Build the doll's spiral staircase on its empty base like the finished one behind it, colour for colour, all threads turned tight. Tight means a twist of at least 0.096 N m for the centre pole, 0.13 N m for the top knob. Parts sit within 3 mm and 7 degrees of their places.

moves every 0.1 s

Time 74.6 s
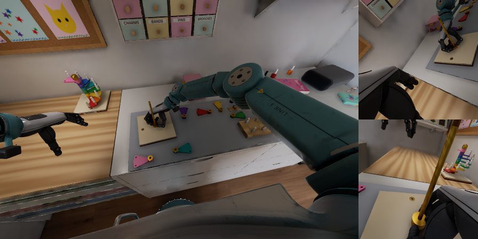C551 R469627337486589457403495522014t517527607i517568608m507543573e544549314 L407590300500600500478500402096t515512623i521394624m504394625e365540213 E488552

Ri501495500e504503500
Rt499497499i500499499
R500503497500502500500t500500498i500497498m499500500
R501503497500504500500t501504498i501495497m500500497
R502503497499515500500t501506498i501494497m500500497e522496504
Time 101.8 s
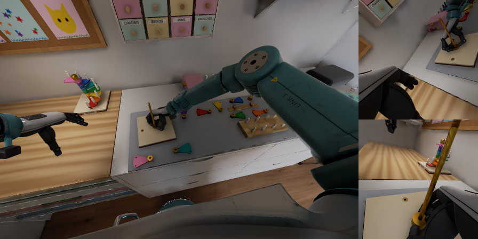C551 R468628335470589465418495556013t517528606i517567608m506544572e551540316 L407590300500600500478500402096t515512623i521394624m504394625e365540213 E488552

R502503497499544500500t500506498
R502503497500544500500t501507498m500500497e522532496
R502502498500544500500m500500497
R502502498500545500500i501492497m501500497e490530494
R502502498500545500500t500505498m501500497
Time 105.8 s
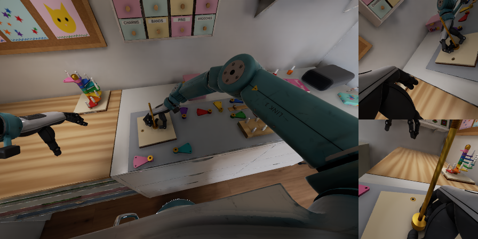C551 R469627334487589456402496520024t517520606i516574608m506544574e539543314 L407590300500600500478500402096t515512623i521394624m504394625e365540213 E488552

hold
hold
R501502499t500502500i501497500
R501503498500501500500t500504500i501495500e506503501
hold
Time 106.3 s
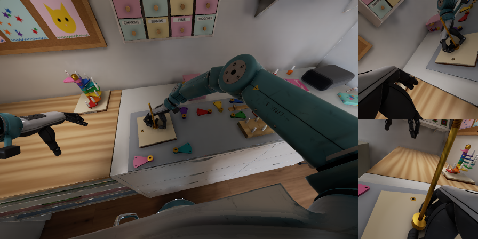C551 R469627334487589456402496521020t517522606i517570608m507543573e540544314 L407590300500600500478500402096t515512623i521394624m504394625e365540213 E488552

Rt500504500i500495500
R500503498500501501500t500503500i500495500
R500503499500502501500i500495500e507504501
R501503498t500502500i500501500e507505501
R501503498499502500500t500503500i500501500e506503501
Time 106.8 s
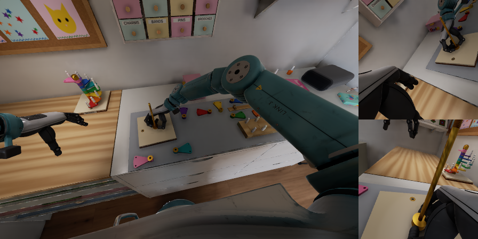C551 R469628334485589457403495523014t517526606i517567608m507543573e542545315 L407591300500600500478500402096t515512623i521394624m504394625e365540213 E488552

R501503498499504500500t500504500
R501503498500508500500t500502500
R501503499500522500500t500501499i500497498m499500501
R501504498499536500500t500503498i501494497m500500498
R502504498499543501500t500506498i501492497m500500497
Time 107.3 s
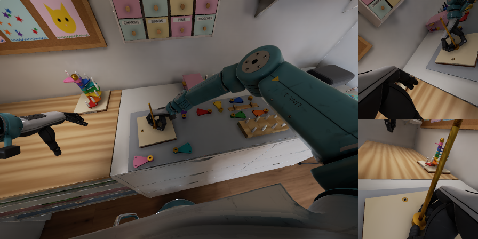C551 R468628334473589463414495551013t517527606i517566607m506543572e550540316 L407590300500600500478500402096t515512623i521394624m504394625e365540213 E488552

R502503497500544500500t501506498i501494498m500500497
R502503497500544500500i501493498m500500497
R502503497499545500500m500500497e515536494
R502502498499545500500t501505500m500500497e496532494
R502502498500545500500m500500497
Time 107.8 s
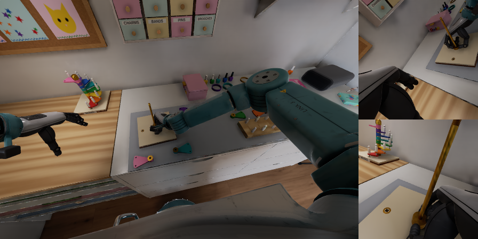C551 R468628335455589493477496597011t518529605i517567608m506543567e560553315 L406590300500600500478500402096t515512623i521394624m504394625e365540213 E488552

R501502497501544500500
R501502497500544500500m500500497e466537485
R501502497500545500500
R501502498500545500500
R500502498500545500500m500501499e452529472
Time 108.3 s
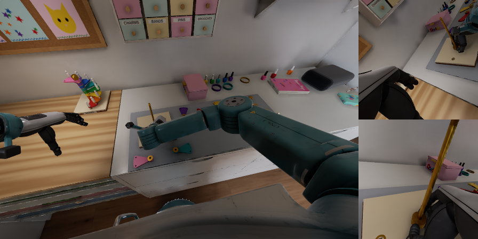C551 R468628336465589531560496580011t518529606i517566608m506544563e542569307 L407590300500600500478500402096t515512623i521394624m504394625e365540213 E488552

R500502498500542499500e455530466
R501502497500527499500
R502503497500511499500
hold
hold
Rt499503499i501494497
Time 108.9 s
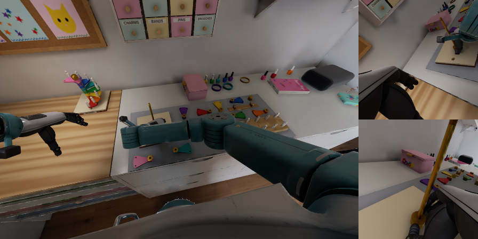C551 R468628336477589540582496557011t519529606i517566608m506544563e529577298 L407590300500600500478500402096t515512623i521394624m504394625e365540213 E488552

R501502499500500499500t499501500i500498499
R501502499500499499500t500499500i500501500
Rt500498500
R502501499500499500500t500497501i500502500
R501499499500499500500t499497501i500503500
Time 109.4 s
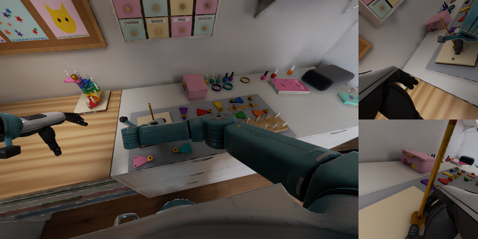C551 R469628336476589540581496558014t519527606i517568608m506544563e530577298 L407590300500600500478500402096t515512623i521394624m504394625e365540213 E488552

R501498499500498500500t498494501i499506500m500500502
R501498500500493500500t497491502i499506500m500499506
R501498501500476500500t498494500i499504500
R501498502500459500500t499498500m500500506
R502499502500450500500m500500506e559483524
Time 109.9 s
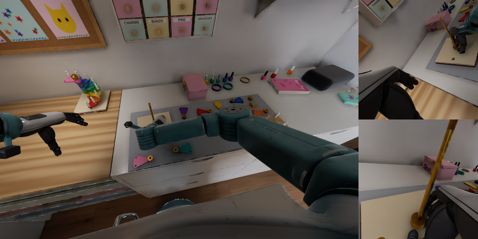C551 R468627335462589527550495586025t516519607i516574608m506544570e542575304 L407590300500600500478500402096t515512623i521394624m504394625e365540213 E488552

R501500501500448500500
R500500501499448500500m500500503e553473516
R500500501499448500500
R501500501499448500500m500500501e529463512
R501500501499449500500
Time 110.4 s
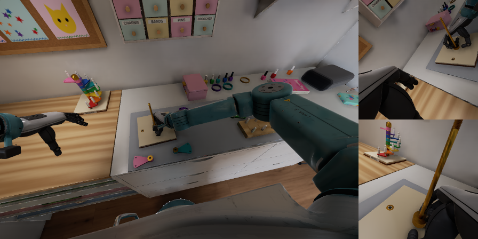C551 R468628334458589484459496591024t517520606i516574608m506543573e565561313 L406590300500600500478500402096t515512623i521394624m504394625e365540213 E488552

R499500501499457501500
R497499502500466502500
R497499503501470502500m500501502e447451505
R497499504501469501500e447469498
R498499503500465500500m499501502e458499495
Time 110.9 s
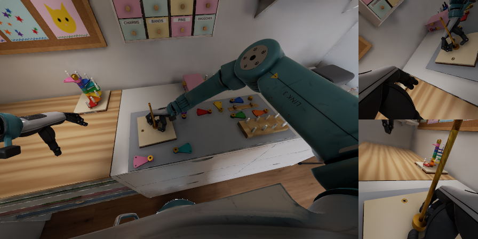C551 R468627334471589464416494554024t517520606i516574608m506544574e548537316 L407590300500600500478500402096t515512623i521394624m504394625e365540214 E488552

R500501500499463499500e469521493
R502502499499475498500
R501502499500490499500m500499500
Rm501499500
hold
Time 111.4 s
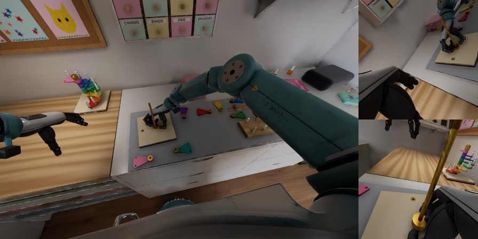C551 R469627334487589456402495520024t516520607i516574608m506544574e539543314 L407590300500600500478500402096t515512623i521394624m504394625e365540213 E488552

R500501499500500500500
hold
hold
R500502498t501505500i501495500
R500503498e506505501
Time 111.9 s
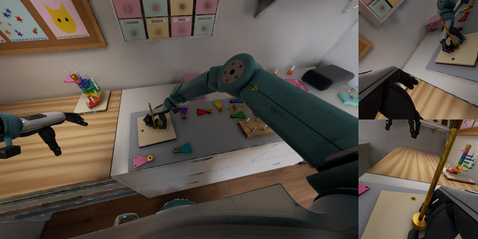C551 R469628334487589456402496520021t517522607i517572608m507543574e539543314 L407590300500600500478500402096t515512623i521394624m504394625e365540213 E488552

R500503499499501501500i501495500
R500504499499502501500i500495500
R500504499500502500500t500502500i501495500
Ri501495500e506503500
R501503498500501500500t500503500i500500499
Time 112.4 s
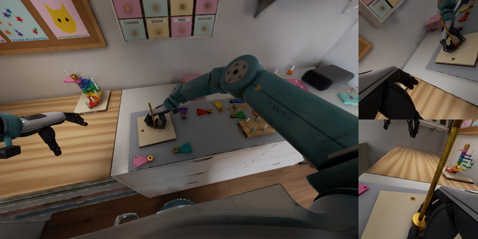C551 R469628334487589457402496522014t518526606i518566608m507543573e541544315 L407590300500600500478500402096t515512623i521394624m504394625e365540214 E488552

R501503498499502501500t500503500
R501503498499504501500t500504500
R501503499500509501500t499500499i500497499
R501504499500522500500t500502498i501494498m500500499
R501504498499536500500t500505498i501491497m500500497
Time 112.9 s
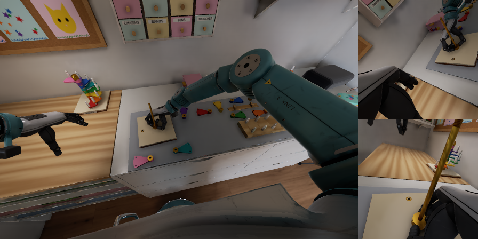C551 R468628334477589461410495544012t518527605i517566607m507544572e546542316 L407590300500600500478500402096t515512623i521394624m504394625e365540214 E488552

R502503498499543501500m500500497
R502503497500545501500t500506499i501493498m500500497
R502503497500545500500m500500497e529531497
R502502497499544500500m500500497
R502502498500544500500m500500497e498534494
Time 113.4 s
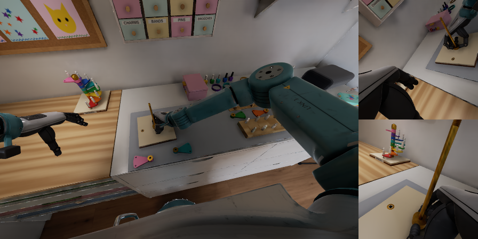C551 R468628335455589489469496595011t518529605i517566608m507544567e561549316 L407590300500600500478500402096t515512623i521394624m504394625e365540213 E488552

R502502498500545500500
R501502497500545500500m500500497
R501502497500545500500
R501502497500545499500e460536480
R501503497500545499500i501492496m500501499
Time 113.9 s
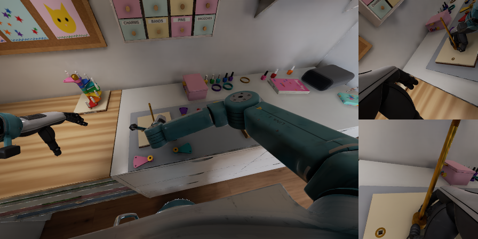C551 R468628336461589525547496588011t517529605i517566608m507544564e546566310 L407590300500600500478500402096t515512623i521394624m504394625e365541213 E488552

R501502497500545499500e453530471
R501502497500542499500e455529467
R502503497500527499500
hold
hold
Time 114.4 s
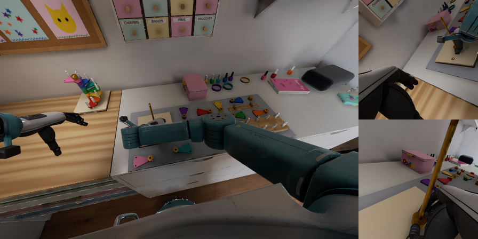C551 R468628336476588541582496557011t518529605i517566608m507545563e530577298 L407590300500600500478500402096t515512623i521394624m504394625e365540213 E488552

R502502498499501499500
hold
Rt499503499i501494497
Rt500501500i500498499
R501502498500499499500t500499500i500501500
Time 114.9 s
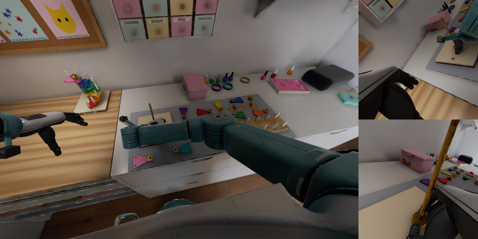C551 R469628336477588541583496556012t518529605i517567608m507545563e529577298 L407590300500600500478500402096t515512623i521394624m504394625e365540213 E488552

Rt500498500i500501500
R502502499499499499500t500497500i500502500
R501501499499499499500t499497501i499502500
R501499499499498499500t498493501i499506500m500500502
R501498499499497500500t498491503i499508500m500499506
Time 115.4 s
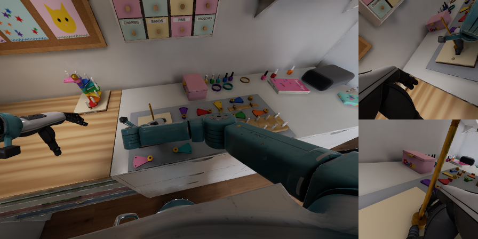C551 R469628336476589540581495559019t518524605i517571608m507544564e530577298 L407590300500600500478500402096t515512623i521394624m504394625e365540213 E488552

R501498499499493500500t497491502i499505500m500498507
R501498501500476500500t498493501m500499507
R501499501500459500500t498496500i500499500m500500505
R502500501500450500500e559483524
R501500501500448500500t500501500m500501502
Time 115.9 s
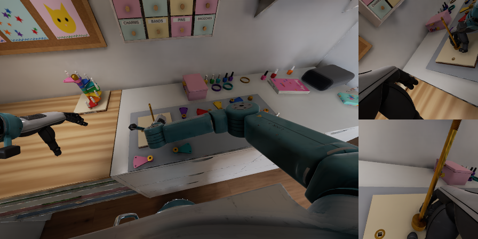C551 R468627335458589519533495594028t516516607i516574608m507543573e548573306 L406590300500600500478500402096t515512623i521394624m504394625e365540213 E488552

R501500501500448500500t500502500e553473516
R501500501500448500500t501503499
R501501501499449499500e529464512
R500501500499451500500t500502499
R499500501499457501500t500501500m499500501
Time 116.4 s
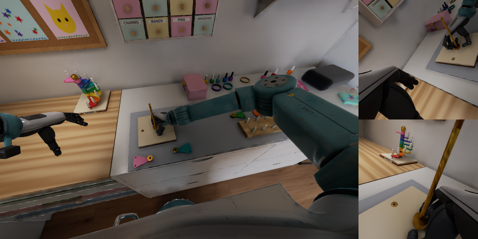C551 R468628334459589481452496587025t517519606i516574608m507544573e566556314 L406590300500600500478500402096t515512623i521394624m504394625e365540213 E488552

R499499501499465501500m499500502
R498499503500470501500t499500501
R497498505501470501500m500500503e447467498
R498499504501466501500e462499495
R500502500500463499500m500500501e470522494
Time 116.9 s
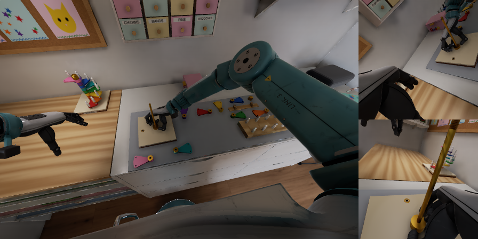C551 R468627334478589459407494537024t516520607i516574608m506543575e545538316 L407590300500600500478500402096t515512623i521394624m504394625e365540213 E488552

R501502499500473498500m500500499
R501502498500488499500
hold
hold
R501502498i500499500e505502501
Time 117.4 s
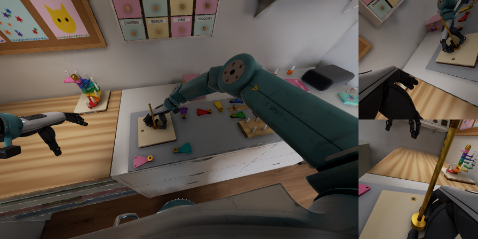C551 R469628334487589456402495520023t517521606i516574608m506544574e539543314 L407590300500600500478500402096t515512623i521394624m504394625e365540213 E488552

R502503497500501500500t500505500i501495500e508502502
R502503497e506503502
R501503497500501500500i500495500e506503501
Ri500495500
R500503497500501501500t500502500i500500499
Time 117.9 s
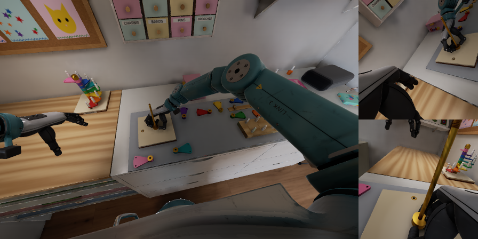C551 R469628333487589457402496521016t517525606i517569608m506544573e542544315 L406591300500600500478500402096t515512623i521394624m504394625e365540213 E488552

R500503498499502501500t500502500i500501499
R500503497499502501500t500503500e506503501
R500503497500504501500t500503500
R500503498500508500500t500503500
R500503498500522500500t500503501
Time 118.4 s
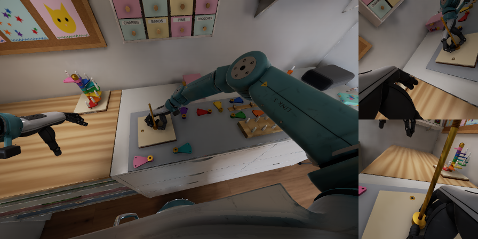C551 R469628333482589458405496532013t518528606i517570607m506544573e544543315 L407590300500600500478500402096t515512623i521394624m504394625e365540213 E488552

R500503498500536501500t500498500
R501503496500543501500t500501500i501497500m500500501
R500503495499544500500t500503499i501495498m500500497
R500503495499544500500t500505499i501494498
R501503496500544500500m500500497e513537494
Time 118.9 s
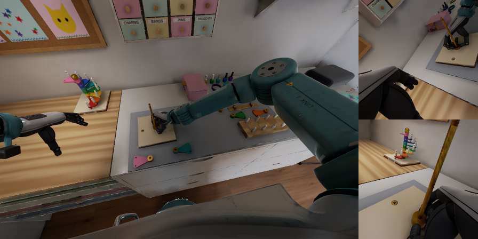C551 R469628334458589482454496589011t517530604i517568607m506544571e561547316 L406590300500600500478500402096t515512623i521394624m504394625e365540213 E488552

R501502497500545500500t501505500i501494498m500500497e495534493
R500502497500545500500m500500497
R500502497500545500500m500500497
R499502497501545500500m500500497
R499502498501545499500e459537481
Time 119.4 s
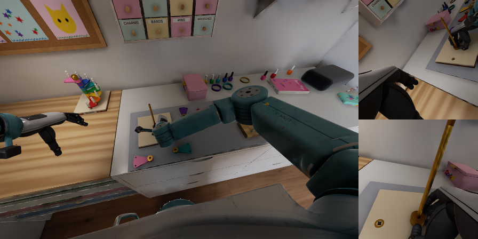C551 R469628335457588519532496595011t515530604i518568607m506544567e551563312 L406590300500600500478500402096t515512623i521394624m504394625e365540214 E488552

R499502499500545499500i500493498m500500497
R499502499500545500500
R498503500500542499500e452521470
R499503500500527499500t505505501i501495498m500501498
R500503501500511499500
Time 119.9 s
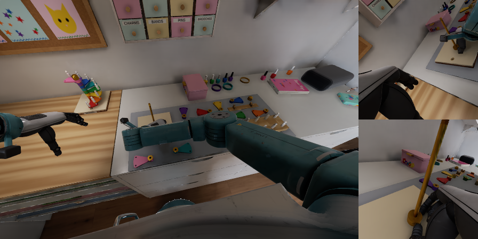C551 R469628334476588540582496557009t514531603i517566607m506544563e531576300 L407590300500600500478500402096t515512623i521394624m504394625e365540214 E488552

hold
hold
R500502503t503502501i500496498
R501502503499500499500t501501500i500498499
Rt500499500i500501500
R501502503500500499500t500498500e501504498
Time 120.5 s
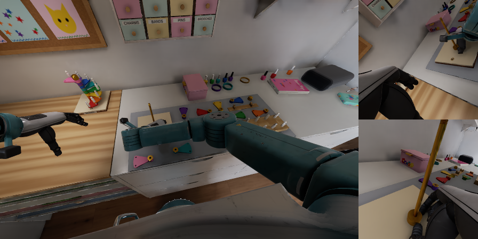C551 R469628334476588540582496557010t514531603i517567607m506545563e530576299 L407590300500600500478500402096t515512623i521394624m504394625e365540214 E488552

R501501503500499499500t500497500i500502500e502506497
R501500502t500496501i500503500e503505498
R501499501499497499500t500493503i499506500m500499502e503502500
R500498501499493499500t502490504m500499506
R501498501500476499500t503490503m500498507
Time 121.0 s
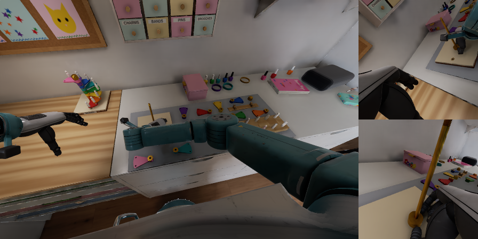C551 R469628335475589538579496562019t514524605i517573607m506544565e533578299 L407590300500600500478500402096t515512623i521394624m504394625e365540213 E488552

R501499501500459500500t503491502m500499507e550490523
R502499501500450500500t503494501m500500506
R502499501500448500500t501499500e559477521
R501499500500448500500t500503499
R500499500499448500500e542465514
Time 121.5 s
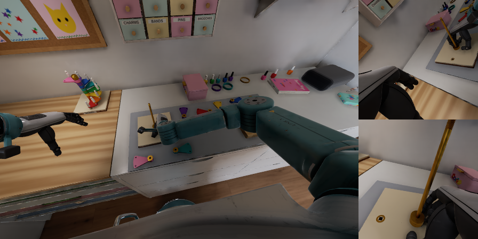C551 R469627334455589507505495600027t518517607i516574607m506543574e560569310 L407590300500600500478500402096t515512623i521394624m504394625e365540213 E488552

R500500501499449500500t499503500m500500501e526458514
R500500501499450500500
R499500500499455501500t501501500
R498499501499460501500t499500500i500499500
R497499503500463501500i500498500e442450504
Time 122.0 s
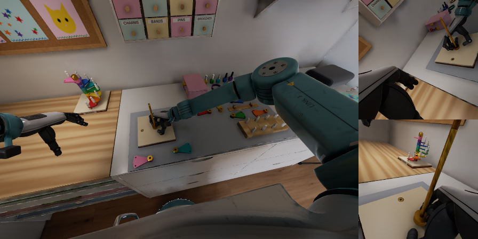C551 R469628333465589469428496569024t518520606i516575607m506543572e558543316 L406590300499600500478500402096t515512623i521394624m504394625e365540213 E488552

R497499503501461501500t498500500
R499501499500458499500
R500501499499469499500m500501501
R501502498499486499500
hold
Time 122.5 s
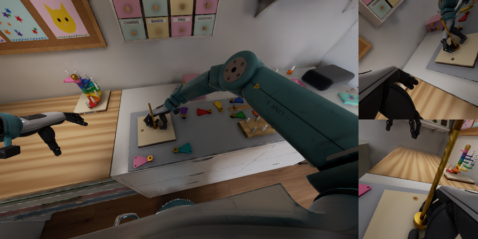C551 R470627333487589456402496520023t516520606i516574607m506544574e539542314 L407590300500600500478500402096t515512623i521394624m504394625e365540213 E488552

hold
R498501501i500499500e502505500
R496501502499501500500t501503500i501495500e502508500
R497501502m500500501
R498501501499502501500t501505500i501495500
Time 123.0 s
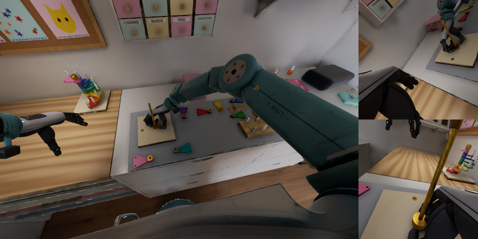C551 R469627334487589456402496520020t517522606i517570607m506544574e540544314 L407590300500600500478500402096t515512623i521394624m504394625e365540213 E488552

Ri500495500
Ri500498500e504503500
R499501499500501500500t500502500i500501500
Rt500503501
R500500499500501500500e506503501
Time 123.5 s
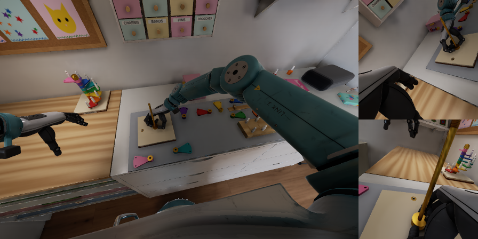C551 R469628334486589456403496522015t517526606i517568608m506544574e541544314 L406590300500600500478500402096t515512623i521394624m504394625e365540213 E488552

R500501499500502501500t500504500
R499501499500503501500t500502499i500497499
R499501499500505500500t500508496i501490496m500500497
R499501499500513500500t501513494i502485493
R500501500500521500500t502515493i503485493m500500497
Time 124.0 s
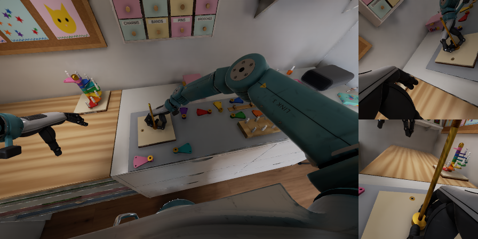C551 R469628334483589457404496528012t517528606i517566607m506544572e545543315 L407591300500600500478500402096t515512623i521394624m504394625e365540213 E488552

R500500500500525501500t502516494m500500497
R500500500500526501500i503485493m500500497
R500501500500527500500m500500497
R500501500500525500500t506515495m500500497
R500501501500516501500
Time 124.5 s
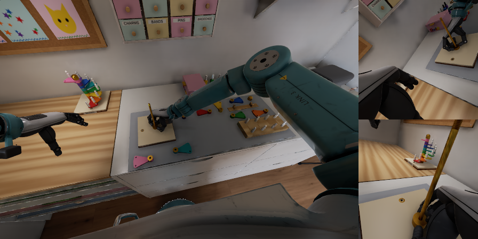C551 R468628334465589470428495570011t511530604i519567609m506544567e556541317 L406591300500600500478500402096t515512623i521394624m504394625e365540214 E488552

R500501502500507501500i501483490m500500497
hold
Rt510515495m500500497
Rt507514495i503486492m500501498
Rt500506498i501494498m500501500
